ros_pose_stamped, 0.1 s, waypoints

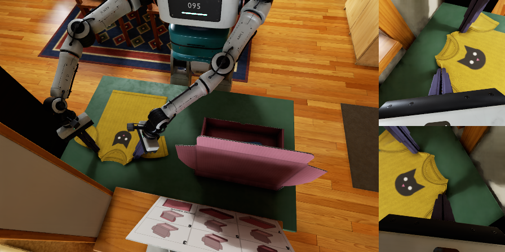R 641 -358 17, 22 31 -93, 82 -57 0, 2. L 634 -165 18, 31 -45 -84, -82 -57 0, 3. Base. Camera 918 180 903, -46 -15 -87, -22 97 -5
right_pose: {position: {x: 0.6407, y: -0.3582, z: 0.0174}, orientation: {x: -0.870, y: -0.455, z: -0.171, w: 0.087}}
right_gripper: {position: 0.0020}
left_pose: {position: {x: 0.6339, y: -0.1649, z: 0.0184}, orientation: {x: 0.850, y: -0.441, z: 0.253, w: 0.133}}
left_gripper: {position: 0.0030}
base: {forward: 0.0000, left: 0.0000, turn_left: 0.000}

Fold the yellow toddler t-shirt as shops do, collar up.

right_pose: {position: {x: 0.6389, y: -0.3590, z: 0.0115}, orientation: {x: -0.871, y: -0.451, z: -0.171, w: 0.088}}
right_gripper: {position: 0.0000}
left_pose: {position: {x: 0.6335, y: -0.1648, z: 0.0145}, orientation: {x: 0.851, y: -0.442, z: 0.252, w: 0.132}}
left_gripper: {position: 0.0000}
base: {forward: 0.0001, left: 0.0000, turn_left: 0.000}
